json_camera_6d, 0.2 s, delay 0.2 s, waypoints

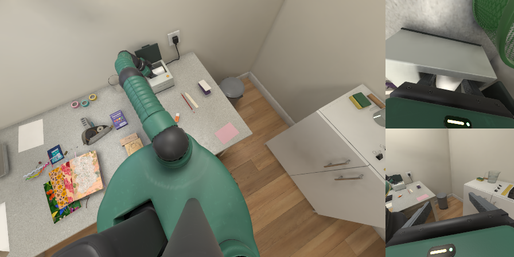R 484 426 450, 12 -80 59, 99 2 -16, 110. L -241 -372 1047, 45 1 89, -48 -84 26, 67. Base. Camera 1641, 0 -36 -93
{"right": {"position": [0.484, 0.426, 0.450], "rotation": [-0.114, -0.603, -0.790, 0.987, 0.024, -0.161], "gripper": 0.110}, "left": {"position": [-0.241, -0.372, 1.047], "rotation": [-0.750, 0.546, 0.373, -0.481, -0.838, 0.258], "gripper": 0.067}, "base": [0.000, 0.000, 0.000]}

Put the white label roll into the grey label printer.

{"right": {"position": [0.484, 0.425, 0.450], "rotation": [-0.115, -0.602, -0.790, 0.987, 0.024, -0.161], "gripper": 0.110}, "left": {"position": [-0.241, -0.372, 1.048], "rotation": [-0.750, 0.546, 0.374, -0.481, -0.837, 0.260], "gripper": 0.069}, "base": [-0.001, 0.000, 0.000]}
